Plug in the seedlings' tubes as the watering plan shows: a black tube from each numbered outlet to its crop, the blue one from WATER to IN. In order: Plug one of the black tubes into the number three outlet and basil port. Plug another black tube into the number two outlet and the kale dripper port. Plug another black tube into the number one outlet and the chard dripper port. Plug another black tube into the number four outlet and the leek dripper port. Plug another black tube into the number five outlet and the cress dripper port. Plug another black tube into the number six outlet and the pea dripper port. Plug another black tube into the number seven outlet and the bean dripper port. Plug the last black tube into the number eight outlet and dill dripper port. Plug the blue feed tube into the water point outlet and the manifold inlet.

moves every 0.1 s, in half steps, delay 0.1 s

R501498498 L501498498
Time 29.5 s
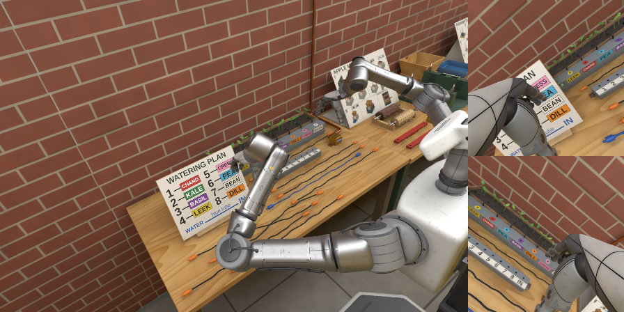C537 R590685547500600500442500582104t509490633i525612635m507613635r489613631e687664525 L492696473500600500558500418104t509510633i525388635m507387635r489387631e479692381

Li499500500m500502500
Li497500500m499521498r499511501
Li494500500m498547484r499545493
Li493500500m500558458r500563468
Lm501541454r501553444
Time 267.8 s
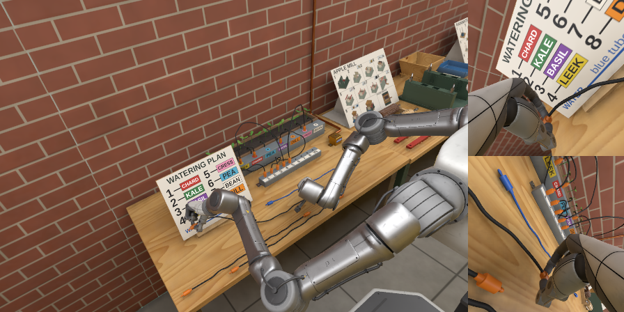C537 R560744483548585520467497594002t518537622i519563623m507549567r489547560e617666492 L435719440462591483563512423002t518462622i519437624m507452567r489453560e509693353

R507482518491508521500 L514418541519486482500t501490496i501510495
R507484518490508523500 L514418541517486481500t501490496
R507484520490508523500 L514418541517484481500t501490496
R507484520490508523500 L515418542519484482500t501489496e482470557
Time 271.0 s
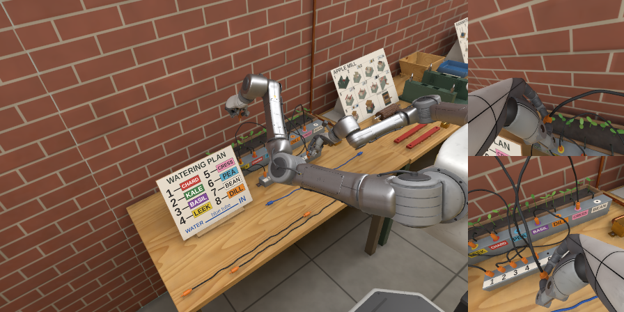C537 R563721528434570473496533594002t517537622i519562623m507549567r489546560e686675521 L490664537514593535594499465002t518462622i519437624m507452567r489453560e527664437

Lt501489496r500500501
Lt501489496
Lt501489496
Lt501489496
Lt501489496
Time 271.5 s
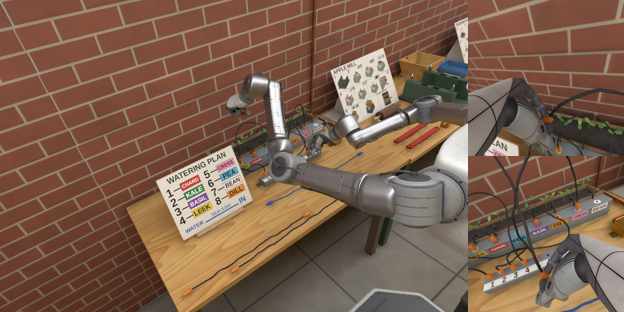C537 R563721528434570473496533594002t517537622i519562623m507549567r489546560e686675521 L490664538514593535594499465002t518462622i519437624m507452567r489453560e527664437

R500498497 L501498496t501489496
R498498496 L499498494
hold
L501498496
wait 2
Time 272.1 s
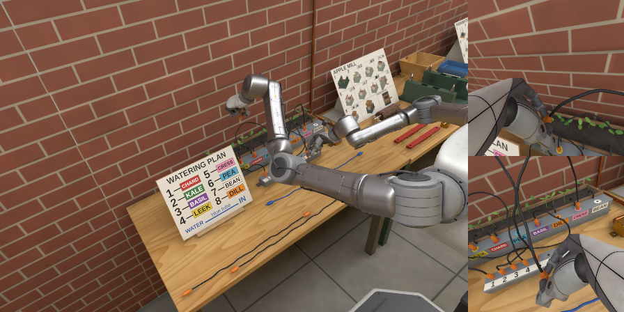C537 R562721528434570473496533594002t517537622i519562623m507549567r489546560e686675521 L490664538514593535594499465002t518462622i519437624m507452567r489453560e527664437

R502498501499500502500 L506500502501498498500
R502498507498502503500 L511504506
R503498512498502506500 L514508511
R505498516497502508500 L518512516
R503498522497504510500 L523516520501500498500
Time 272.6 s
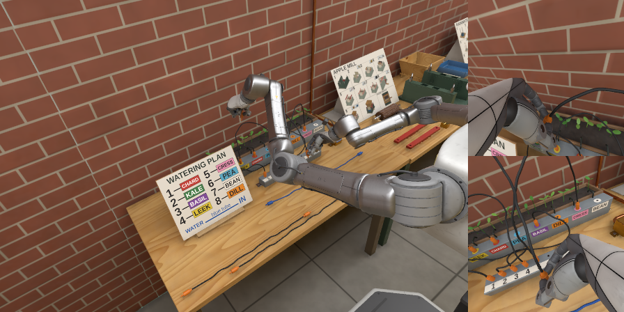C537 R563721530431567473496534594002t517537622i519562623m507549567r489546560e688676521 L492666540514592535594499466002t518462622i519437624m507452567r489453560e529665439

R502498527496506512500 L526520522501498498500
R501500528496506512500 L530530526503498500500
R500502533496504512500 L533538526
R497508533497504513500t501509497i502491496 L536556525501500498500
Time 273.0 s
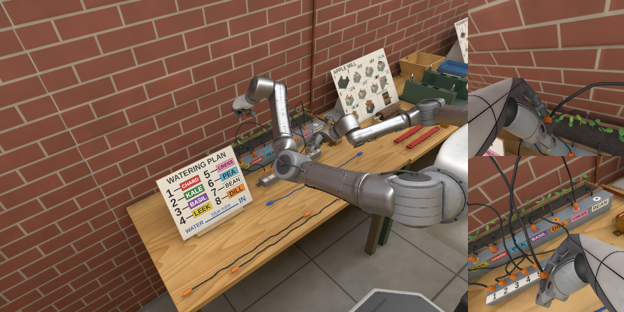C537 R562721536425561473497537593002t517537622i519562623m507549567r489546560e690679520 L498672546515592536594498467002t518462622i519437624m507452567r489453560e533667442

R494512534497506513500t501510496i502490495e497520490 L537566524
R491512531500506513500t501510496e492520491 L540572523
R489514527503504510500t501510496 L540576520
R489518521506504505500t501513495i502488494 L538576519503498500500
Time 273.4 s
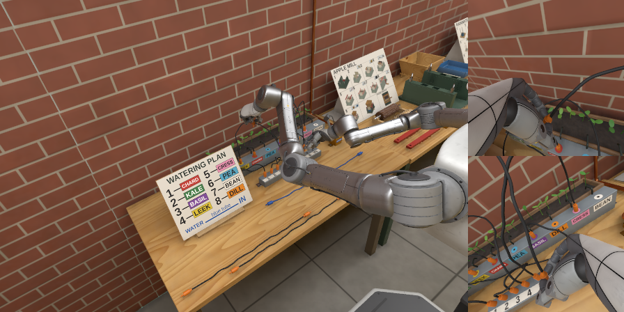C537 R561724544419553475496538592002t517537622i519562622m507549567r489546560e690683518 L506687552515592536594498467002t518462622i519437624m507452567r489453560e540674443

R487520517510504503500t501512496i502489495 L538578519
R486524512512502501500t500513495i502488494 L533576520506500499500
R485526506513502500500t501510497i502490496 L530574520510500497500t501488495i501510495e524524501
R485522506515502497500t500509497i501491496 L527570518512500494500t502486494i502513494
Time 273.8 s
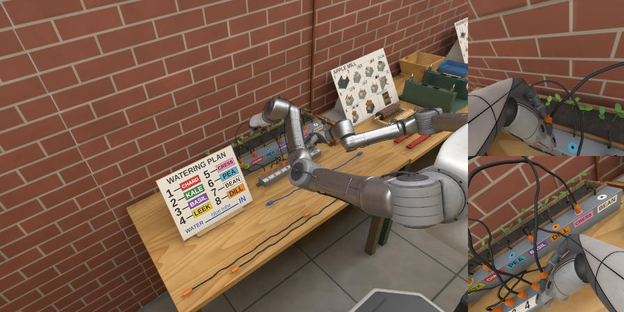C537 R558729548418554479497532595002t517537622i519562622m507549567r489546560e686688515 L513704557516591539594498467002t518462622i519437624m507452567r489453560e546681443

R484520505516502495500t500512496i502489495 L522564517515500494500t502484493i503515492
R485516503518500493500t500509497i501491496 L519558515520500493500t502481492i503517491
R487514500518500493500t500511496i502490495 L516552512525500491500t502479491i503519489
R491510498516500495500t500509497i501491496 L508544509526500490500t502478491i503522487
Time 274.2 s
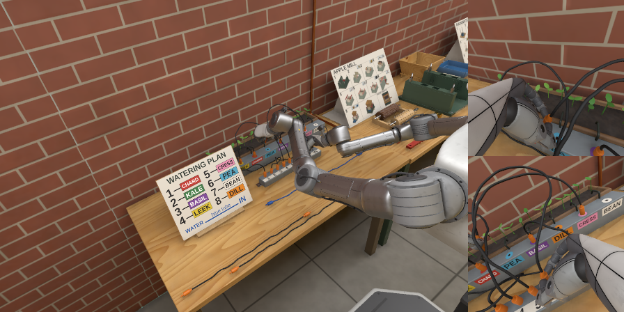C537 R555733550420558486498522598002t517537622i519562623m507549567r489546560e682691513 L518716561519586547594497467001t518462622i520437624m507452567r489453560e549686442

R494508498514502495500t500509497i502491496 L507536508526500490500t502478490
R494506498514502495500t500509497 L504526505525500491500t502478490
R497504498512500497500t500510497 L503518502522500491500t502478490
R500502497510500497500t500510497 L501512498518500493500t502478490
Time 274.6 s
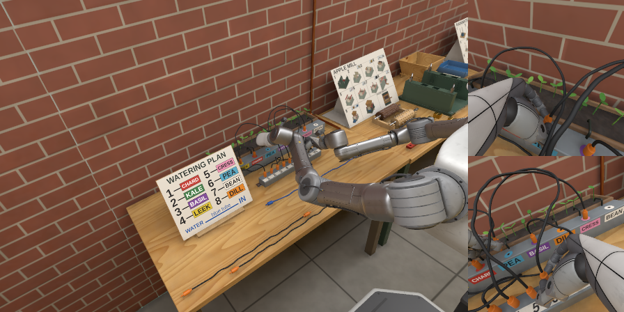C537 R553736551423563493499510600002t517537622i519562623m507549567r489546560e679694510 L520725565526573563594496466001t518462622i520437624m507452567r489453560e552695437

R500502497507500498500t500509497 L501506498515500494500t502480492i503520489
R498502496505500496500t500509497 L501506498511500496500t501485494i502515492r500500499
R498500496504500498500t500509496 L501502498508500496500t501490497i501510495
Rt500509496e493496502 L500500497t501490496
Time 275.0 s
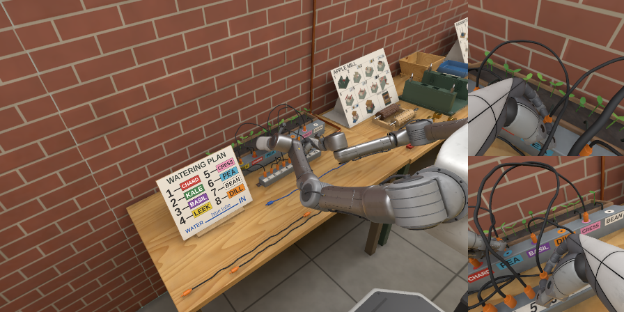C537 R553737550424565496499505600002t517537622i520562623m507549567r489546560e678695510 L520726565529566569594496465002t518462622i519437624m507452567r489453560e552697435

Rt500509497 Lt501490496
Rt500509497 Lt501489496
R501498498t500510497 Lt501489496
Rt500510497 Lt501489496
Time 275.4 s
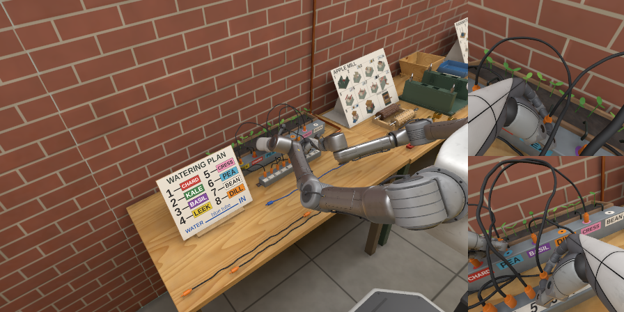C537 R553737551424565497499505600002t517537622i520562623m507549567r489546560e678694510 L520727565529565570594495465002t518463622i519437624m507452567r489453560e552697435

Rt500510497 Lt501489496
R500500500501500498500t500510497 L500500497t501489496r500500501
R499504502502498497500t500509497 L497502498t501489496
R498506503502498494500t500509497 L497504498500500503500t501489496
R500508503t500509497 L497506498t501489496
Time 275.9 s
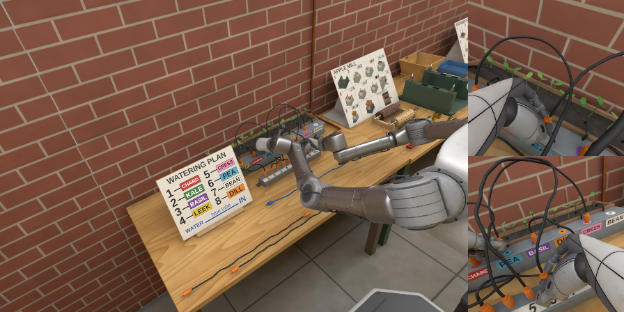C537 R553738551425566497499504600002t517537622i520562623m507549567r489546560e677694510 L520727566529565570594495465002t518463622i519437624m507452567r489453560e552697435

R500508500502500497500t500510496 L500506497t501489496
R501508498t500510496 L500506497t500489496
R501506498t500509497 L502506497t500489496
R501504498t500509497 L502504497t500489496
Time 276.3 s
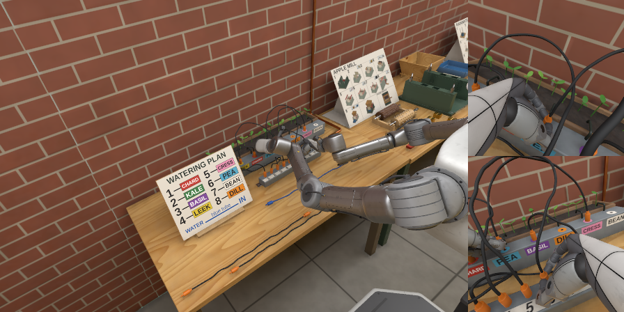C537 R553740552426568497499503600002t517537622i520562623m507549567r489546560e676695510 L519729566529565570594496465002t518463622i519437624m507452567r489453560e553697436

R501504498t500510497 L501504496t500489496
Rt500510497 L500502497t500489496
Rt500512496i501489495 Lt500489496
Rt501514494i502487493 Lt500489496
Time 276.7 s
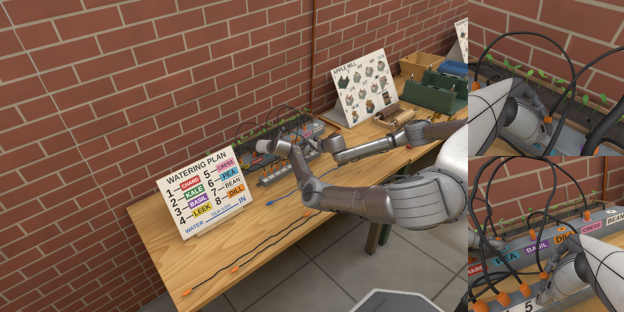C537 R553741552426568497499503600002t517537622i519562623m507549567r489546560e676695510 L519730566529565570594496465002t518463622i519437624m507452567r489453560e553697436

Rt501517493i503485492 Lt500487496i502512494
Rt501519492i503483491 Lt501485494i503515492
R498502499t502522491i503481489 L500502497t501481492i504518490
R500506500t502522491 L500506497t501479491i504520488
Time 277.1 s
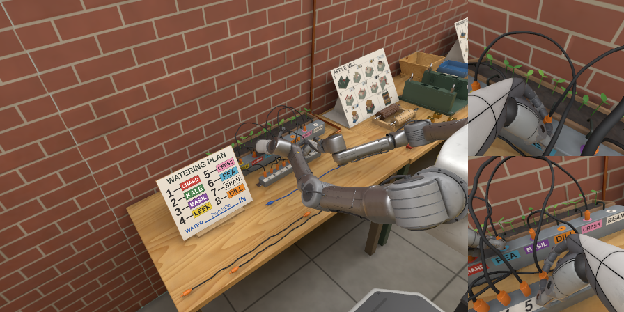C537 R553741551426568497499503600002t517537622i522561623m507549567r489546560e676695510 L519730566529565570594496465002t518463622i519438623m507452567r489453560e553697436

R500512500t502522491 L501512498t502477490i505521487
R500516497t502523490 L501516498t502477490
R498516499t502523490 L500516497t501477490
R498520499t502523490 L500520497t501477490
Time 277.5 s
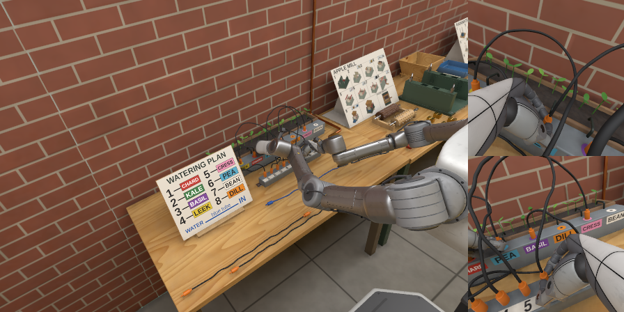C537 R553742552426567497499502600002t517537622i519561622m507549567r489546560e676696509 L519731565528565570594497465002t518462622i519438623m507452567r489453560e554697436

R498524499t502522491 L501524498t501477490
R498526499t502522491 L500526500t501477491
R498522499t502522491 L500526500t501477491
Rt502522491 Lt501477491
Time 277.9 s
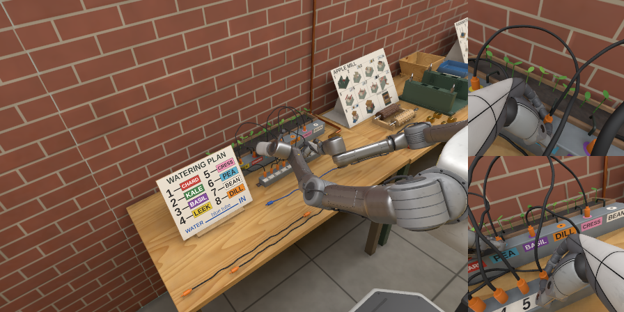C537 R553743552426567497499502600002t517537622i519562622m507549567r489546560e675697508 L519733566528565571594497465002t518463622i519438623m507452567r489453560e555696437

Rt502522491 Lt501477491
Rt502522491 Lt501477491
Rt502522491 Lt501477491
Rt502522491 Lt501477491
Rt502522491 Lt501477491
R498512499t502522491e496496502 L500512497t501477491
R498502499t502522491 L500502497t501477491
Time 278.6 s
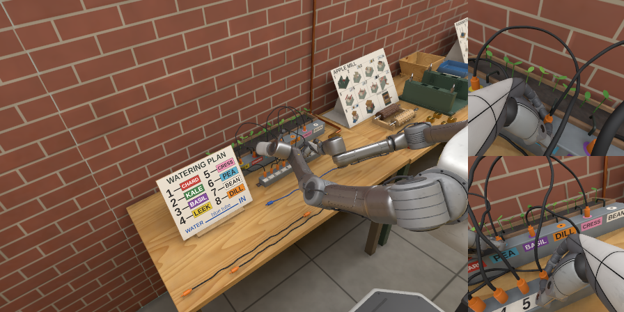C537 R553743552426567497499502600002t517537621i519562622m507549567r489546560e675696508 L519733566529565570594497465002t518462622i519438623m507452567r489453560e555696437

R500496497t501512496i502490495 L500496497t500488496i502511495
Rt500500499i500499500 Lt500500499i500501500
Rt500499500i500501500 L502496497t500501500i500499500
R500498497
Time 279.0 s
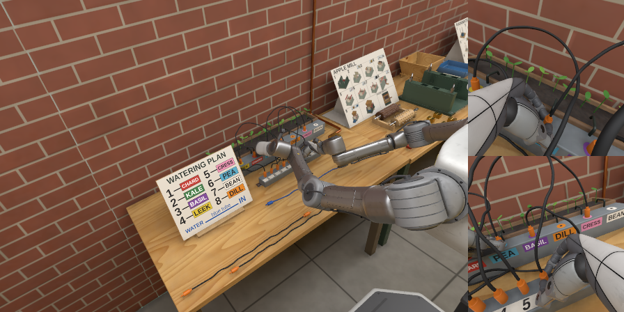C537 R553743552427568497499503600004t517535622i519562623m507549567r489546560e676696509 L519733566529566570594496465004t517464622i519437623m507452567r489453560e554697436

Rt500499500i500501500 Lt500501500i500499500
Ri500501500 Li500499500
Rt499496500i499504500 Lt499505500i499495500m500500501
Ri499505500 Li499493500m500501506r500502505
Rm500499502r500499502 Lm500502508r500503507
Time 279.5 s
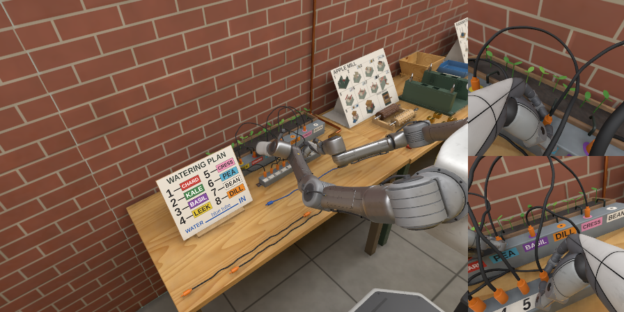C537 R553743552426568497499503600010t517532622i518566623m507549567r489546560e676696509 L519733566529565570594496465010t517468622i518432623m507452569r489454562e554697436

Rt500500501i500503500m500499506r500499505 Lt500501500i500498500m500502508r500503507
Ri500502501m500500507r500498508 L499496494m500500506r500501506
R504496498m500500507r500498507 L497494490m500499505
R507494498m500500506r500499505 L495490484e485502491
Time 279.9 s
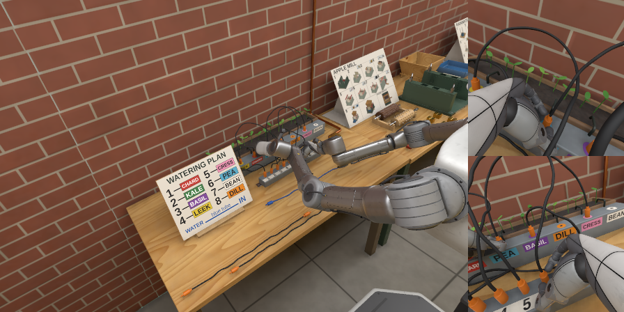C537 R553743552426568497499503600011t516531623i518569623m507548574r489544566e676696509 L519732565529565570594496465012t516469622i518429623m507453578r489457570e554697436

R508492499m500499505r500500503 L491486475
R511490499i500501500r500500502 L487478467
R517488498 L486468462
R521486499 L485456461
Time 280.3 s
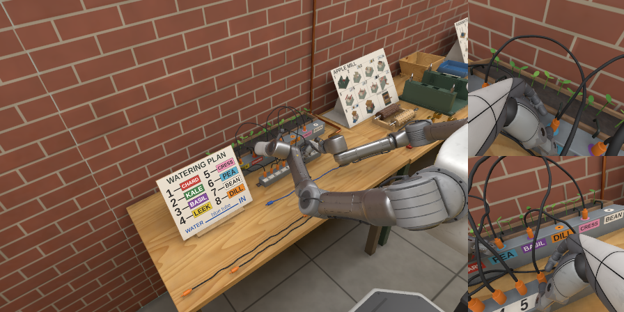C537 R555741552426568497499503600011t517532623i518571624m507547579r489544571e679695510 L516728559528565570594496466012t516469622i518429623m507453580r489456571e549702429

R524484498r500500501 L490442467e463498476
R526480500 L493428480497502500500e462482491
R527476498500498497500 L497414490496502502500e468470508
R525472497501498496500m499500501 L502400501496502502500e476460522
